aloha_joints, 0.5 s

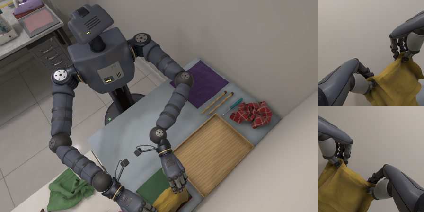R joints 76 27 -60 63 66 -24 4, 813 -106 1024, 59 35 -73, 65 33 69, 4, tips 15 38 125, 22 56 127, 5 57 127, -13 47 122, -28 49 109. L joints 87 16 -84 72 11 -52 79, 789 12 1025, 68 -9 -72, -72 4 -69, 0, tips 15 -38 124, 22 -53 126, 3 -53 127, -13 -47 122, -27 -49 109. Torso joints 588. Base. Camera 844 -22 1835, -45 17 -88, 47 88 -8
[1.518, 0.275, -1.462, 1.263, 0.192, -0.909, 1.381, 0.00, 0.015, -0.038, 0.124, 0.022, -0.053, 0.126, 0.003, -0.053, 0.127, -0.013, -0.047, 0.122, -0.027, -0.049, 0.109, 1.327, 0.467, -1.051, 1.099, 1.144, -0.417, 0.070, 0.04, 0.015, 0.038, 0.125, 0.022, 0.056, 0.127, 0.005, 0.057, 0.127, -0.013, 0.047, 0.122, -0.028, 0.049, 0.109, 0.588, 0.000, 0.000, 0.000]

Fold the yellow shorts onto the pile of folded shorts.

[1.487, 0.197, -1.461, 1.037, 0.110, -0.756, 1.380, 0.00, 0.020, -0.074, 0.105, 0.018, -0.028, 0.115, 0.005, -0.040, 0.120, -0.012, -0.048, 0.121, -0.027, -0.049, 0.109, 1.340, 0.323, -1.016, 0.804, 1.478, -0.321, -0.397, 0.00, 0.020, 0.076, 0.104, 0.018, 0.028, 0.114, 0.005, 0.043, 0.120, -0.013, 0.047, 0.122, -0.028, 0.049, 0.109, 0.588, 0.000, 0.000, 0.000]
